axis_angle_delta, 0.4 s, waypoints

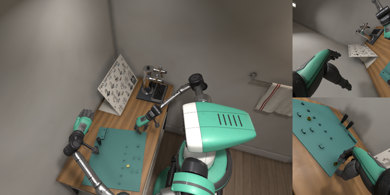R 408 -210 831, 0 0 -100, 87 49 0, 26, tips 15 26 124, 23 67 125, 6 67 125, -10 40 67, -21 39 60. L 642 29 1162, 42 -50 -76, 14 86 -49, 96, tips 15 12 123, 21 -106 124, 4 -106 125, -13 -107 122, -28 -104 102. Base. Camera 169 502 2084, 18 -62 -76, -95 -30 2

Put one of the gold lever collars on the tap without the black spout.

right position: 0.8 0.6 -2.8; rotation: 0.54 0.15 -0.83 0.1; gripper: 2.6; thumb: 0.0 0.0 0.0; index: 0.0 -0.1 0.0; middle: 0.0 0.0 0.0; ring: 0.0 0.1 -0.1; little: 0.1 0.0 0.0
left position: 0.0 0.0 0.0
base: 0.0 0.0 0.0
